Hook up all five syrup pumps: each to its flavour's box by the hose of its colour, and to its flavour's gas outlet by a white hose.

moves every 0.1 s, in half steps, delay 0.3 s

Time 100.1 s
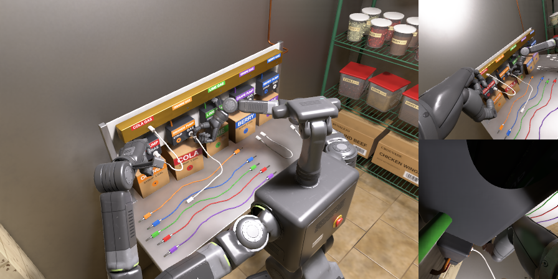C540 R469724517411505454505600501000t516536605i518558607m507545563r490543556l478542551e587699523 L449662417519588544515541410018t517476606i517430608m506456574r490460566l478460559e450687323

hold
hold
R490490524
R489490526
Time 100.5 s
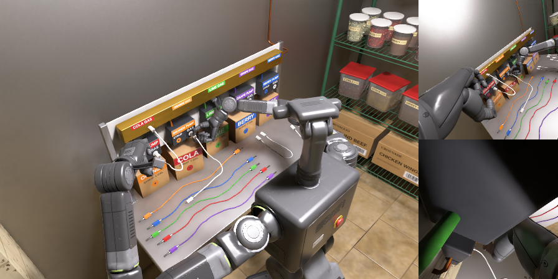C540 R468723517411505454506600501000t515537604i518558608m507545563r490543556l478542551e586699523 L449662417519588544515541410018t517476606i517430608m506456574r490460566l478460559e450687323

R488490528
R487492529
hold
Rt507523485i507473479m500500499
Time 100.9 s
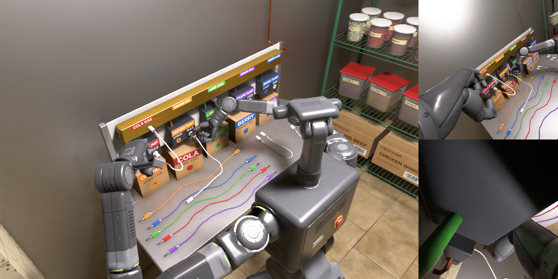C540 R468723518411505454505600501000t515537604i518559608m507545563r490543556l478542551e585699523 L449662417519588544515541410018t517476606i517430608m506456574r490460566l478460559e450687323

hold
hold
R492492520
R497494514e504490502
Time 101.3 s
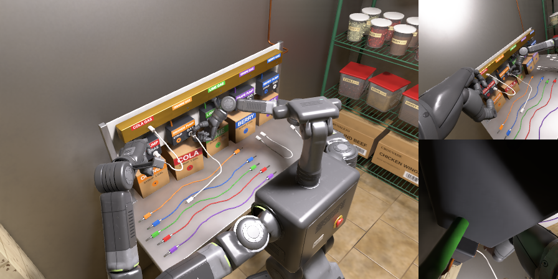C540 R467723518411505454505600501000t514538603i518559608m507545563r490543556l478542551e585700522 L449662417519588544515541410018t517476606i517430608m506456574r490460566l478460559e450687323

R504496506
R505498503
R507500499
R507500499
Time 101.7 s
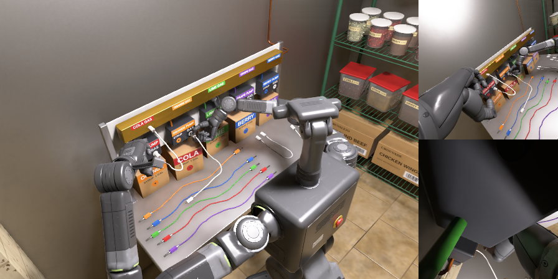C540 R468723518411505455505600501000t515538603i518559608m507545562r490543556l478542551e585699523 L449663417519588544515541410018t517476606i517430608m506456574r490460566l478460559e450687323

hold
hold
R507498499
hold
hold
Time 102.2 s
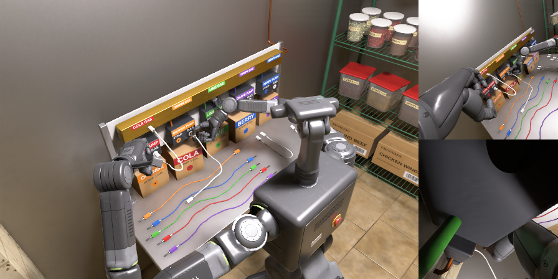C540 R468724518411505455504600502000t516537604i518558608m507545562r490543556l478542551e587699523 L448663418519588543515541410018t517476606i517430608m506456574r490460566l478460559e450687323

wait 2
R504498500t502513493i503484491
R502498501t499500500i500499500
Rt500499500i500501500
R503498499t500499499i499501499
R507498499t501498500i500501499
